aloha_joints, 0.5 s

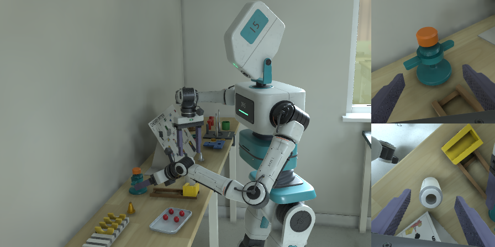R joints 85 38 -74 122 -87 101 -21, 361 -117 157, 2 4 -100, 97 25 3, 78. L joints 35 19 -48 94 -134 44 -9, 568 -69 55, 51 -71 -50, -81 -58 0, 103. Torso joints 398. Base. Camera 747 1501 739, -22 -94 -26, -97 24 -4
[0.613, 0.324, -0.839, 1.639, -2.341, 0.770, -0.151, 0.81, 1.488, 0.661, -1.292, 2.133, -1.521, 1.756, -0.358, 0.61, 0.398, 0.000, 0.000, 0.000]

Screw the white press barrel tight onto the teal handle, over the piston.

[0.610, 0.323, -0.841, 1.634, -2.340, 0.765, -0.155, 0.81, 1.467, 0.667, -1.318, 2.119, -1.541, 1.772, -0.406, 0.61, 0.400, 0.000, 0.000, 0.000]
